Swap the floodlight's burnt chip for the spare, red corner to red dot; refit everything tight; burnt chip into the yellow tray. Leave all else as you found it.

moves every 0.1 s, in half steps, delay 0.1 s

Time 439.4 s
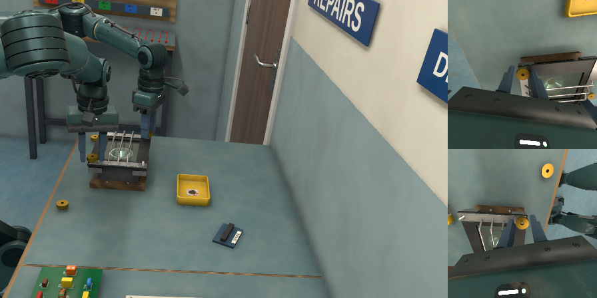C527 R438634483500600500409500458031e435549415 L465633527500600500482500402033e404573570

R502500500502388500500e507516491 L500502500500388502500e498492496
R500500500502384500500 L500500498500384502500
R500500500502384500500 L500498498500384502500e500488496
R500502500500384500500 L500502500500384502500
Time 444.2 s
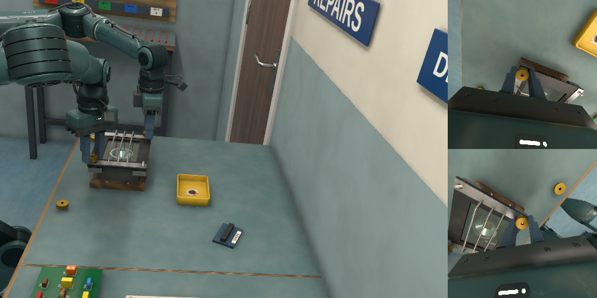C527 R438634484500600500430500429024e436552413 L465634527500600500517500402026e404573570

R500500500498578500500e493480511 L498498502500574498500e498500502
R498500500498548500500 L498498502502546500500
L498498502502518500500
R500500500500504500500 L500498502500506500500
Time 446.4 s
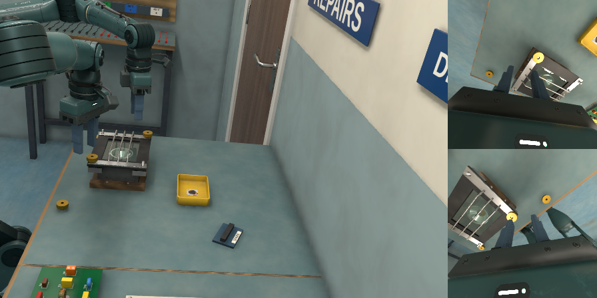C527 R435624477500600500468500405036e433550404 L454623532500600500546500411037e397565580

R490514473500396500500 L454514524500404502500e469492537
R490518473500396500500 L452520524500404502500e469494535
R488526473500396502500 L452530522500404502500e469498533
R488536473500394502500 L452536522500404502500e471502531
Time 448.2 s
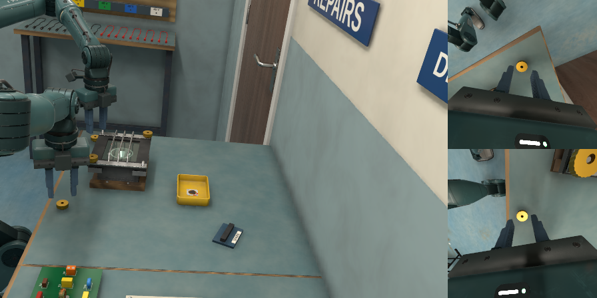C527 R428644459500600500592500539036e431568387 L425645547500600500558500581037e378567600

R498524502 L496524498
R498530502 L496532498
R500530500 L500532498
R500522500 L500522500
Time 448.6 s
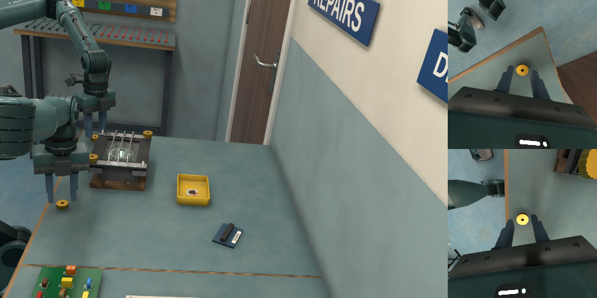C527 R428650459500600500592500539036e432571389 L424650547500600500558500581037e379570600

R500514500 L500512500
L500506500
hold
hold
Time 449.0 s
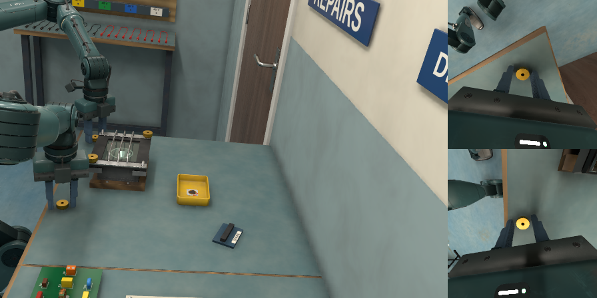C527 R428652459500600500592500539036e432572389 L424653547500600500558500581037e380571600

R500500500500500500481 L500500500500500500480
hold
hold
hold
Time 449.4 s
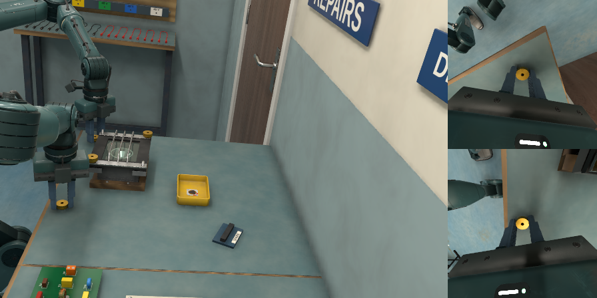C527 R428652459500600500592500539024e432572389 L424653547500600500558500581025e380571600

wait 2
R513480509500480500490 L503480492500476500490e504486496
R528460520500458500500 L509458483500448500500e507472489
R540442527502438500500 L512438477500424500500e509464485
R549430532502424500500 L514426473500408502500e508456481
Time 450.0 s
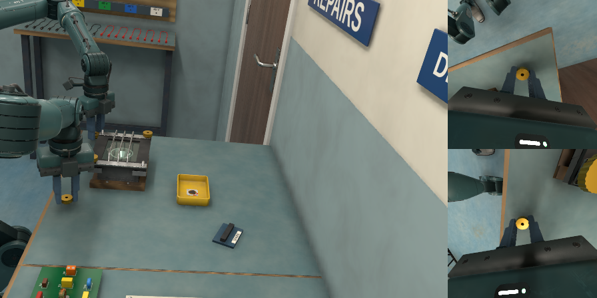C527 R432647462500600500582500558024e433568391 L425647544500600500534499594025e381566598

R555424535500416500500 L515418469498400502500e510454477
R557428537500412500500 L515422469500396502500e510454475
R560438541500408500500 L515438469500396502500e512458473
R560452541500406500500 L517458468500398500500e514464471
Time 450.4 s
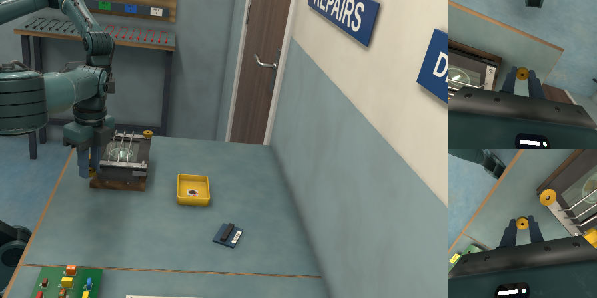C527 R442632469500600500539500592024e434563396 L428631538500600500469500595025e383558594

R560466539502406500500 L517474468500398500500e515470469
R560478539502406500500 L515482469498396502500e515470467
R558486539500406500500 L515486469498396502500
R558490539500408500500 L515488469500398500500
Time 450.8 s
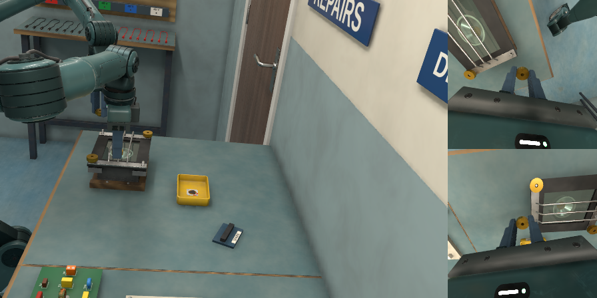C527 R457623479499600500461500592024e439563408 L432624530500600500407500536025e387550585

R551500536502416500500 L514496471500404500500
R543510528502430500500e509510537 L512508475500416502500e515484467
R525526516500458498500 L507528483500448500500
R508538505500484498500 L501540494500482500500
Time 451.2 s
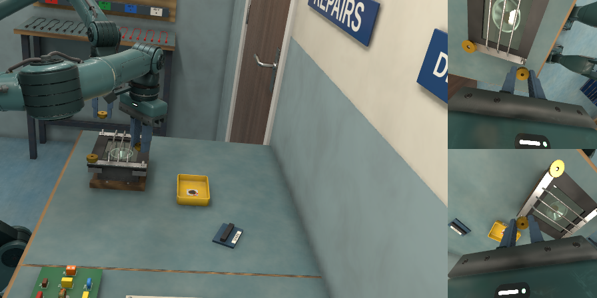C527 R467623485499600500419499559024e441565415 L435624525500600500403500475025e389547579

R502530502 L498530500
R500510500 L500512500500500500500
hold
hold
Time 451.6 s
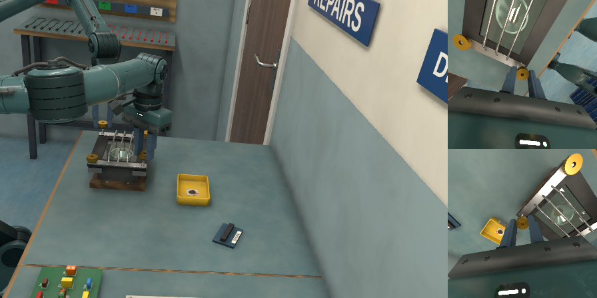C527 R468629486500600500415500553024e441567416 L435629524500600500406500467025e391549578

hold
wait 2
R500506500 L500504502
R500512498 L498508502
R500514498 L498510500
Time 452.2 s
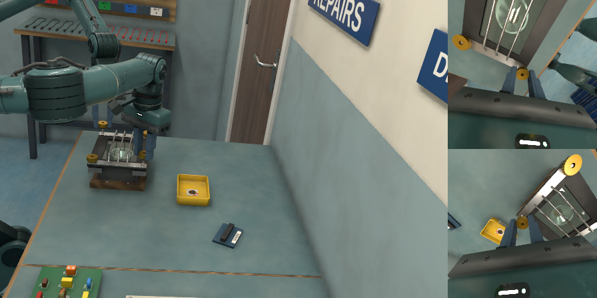C527 R468629486500600500415500553024e442568416 L435630524500600500406500467025e392549578

R500512500 L500510500
R500510500 L500512500
R500510500 L500512500
R500510500 L500510500
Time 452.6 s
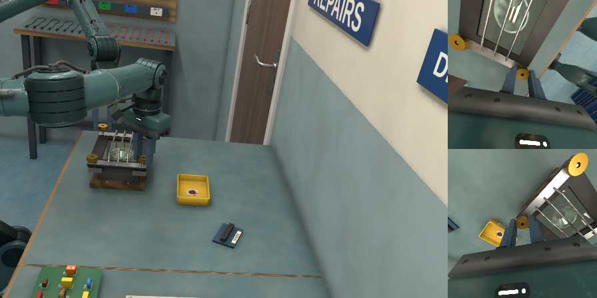C527 R468632486500600500415500553024e442569416 L435633524500600500406500467025e392550578

R500508500 L500508500
hold
hold
R500506500500550500500 L500504500500548500500
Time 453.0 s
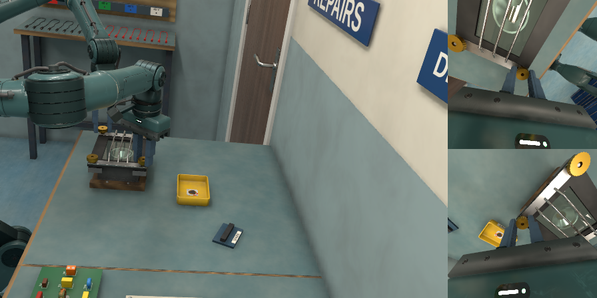C527 R468633486500600500415500553024e442569416 L435633524500600500406500467025e393550578

R500506500500598500500 L500504500498598500500e503520512
R500506500500614500500 L500504500498614498500
R500506500500618500500 L500502500500616498500
R500506500498618500500e498488504 L498502500500618498500e501522510
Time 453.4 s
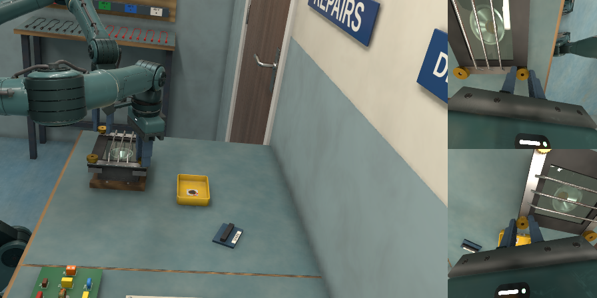C527 R468633486500600500458500591024e442568416 L435633524500600500403500524025e393554580

R500506500498616500500 L498502500500618498500
R500506498498618500500 L498502500498618498500e501518510
R500506498498618500500 L498502500498618498500
R500504498498618500500 L498502500498618498500
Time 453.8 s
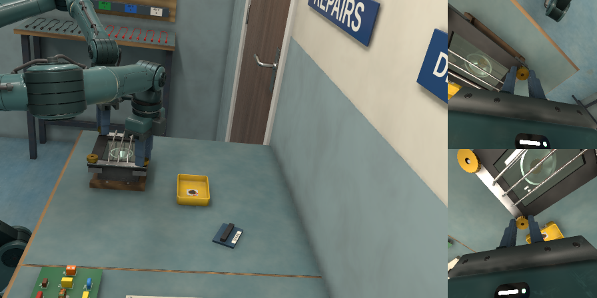C527 R468633486500600501543499590024e441566417 L435634524500600500457500590025e393558582

R500504498498618500500e497486506 L498500502498616498500e501518508
R500504496496618500500 L498500502500616500500
R500504496496618500500 L498500502500618498500
R500504496498618500500 L498500502500618498500e499516508
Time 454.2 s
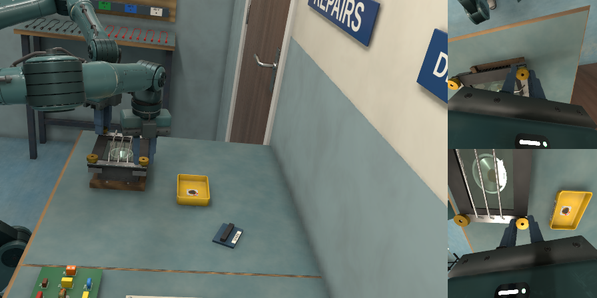C527 R468633486501600501599499512024e441562418 L435634524500600500553500585025e394563584

R498504496498618500500 L498500502500616498500
R498504496498618502500e497480510 L498500504500616498500e498510504
R498504496498618502500 L500500504502618498500
R498502496498618502500 L500500504502618496500
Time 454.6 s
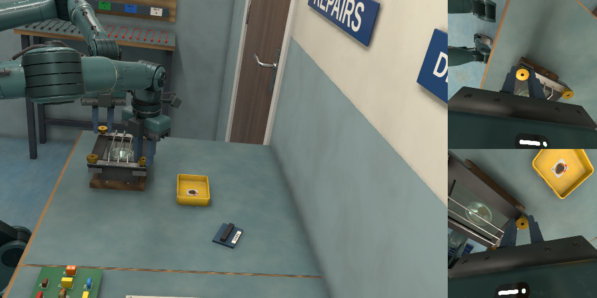C527 R468633486501600501580500439024e440560419 L435634524500600499597501524025e394565585

R498502496498618502500 L500498504500616496500e498508504
R496502498498618502500 L500498504500616496500
R496502498498618502500 L500498504500616496500
R496502498498616502500e493478515 L502498504500616496500e498508504
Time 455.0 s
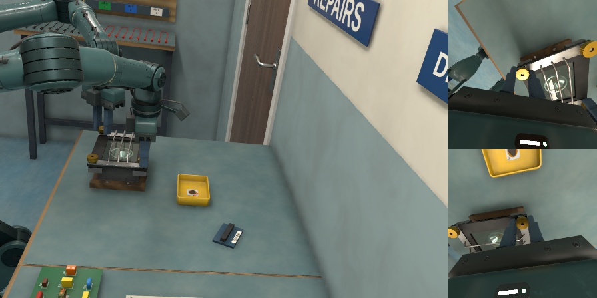C527 R468633486501600501503501400024e439556420 L435634524499600500580501440025e394568585

R498502498498618502500 L502498502500618496500
R498502498498618502500e499494506 L502498502498618496500
R498500500498616502500 L502498502498616496500
R498500500498616502500 L502498502498616496500e497508506
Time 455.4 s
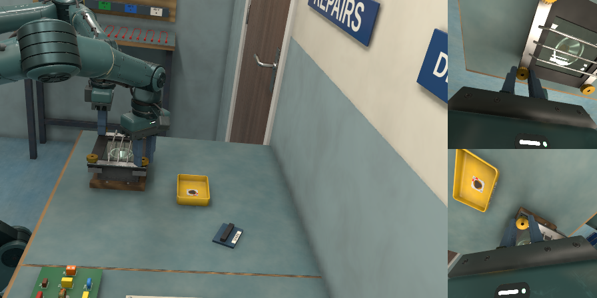C527 R468633486501600501424501435024e438552422 L435634524499600501504501400025e394570585

R498500500498608502510 L502498502498608496510
R500500500498568502508 L502498500498566498508
R500500500 L502498500500522498500
L500500500500504500500
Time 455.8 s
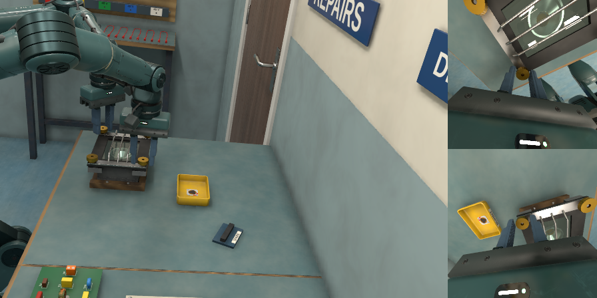C527 R468633486500600500400500502032e437549424 L435634524500600500437500423033e394572586

R500500500500492500500 L500500500500492500500
R500500500500452500500 L500500500500450500500e498490500
R500500500500406500500 L500500500500406502500
R500500500500386500500 L500500498498388502500
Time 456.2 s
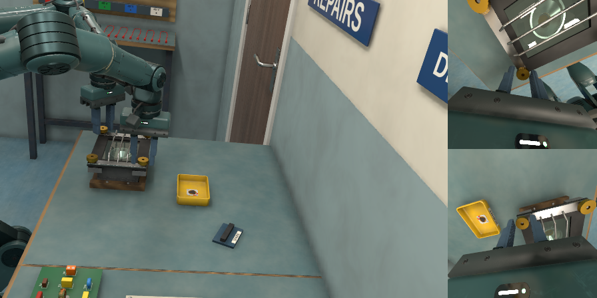C527 R468633486500600500401500488032e437550424 L435634524500600500448500414033e394572586

R500500500502384502500 L498502500500386502500e500490498
R500500500502384502500 L498500500500384502500
R502500500502384500500 L500500498500384502500e500488498
R500500500500384500500 L500500500500384502500
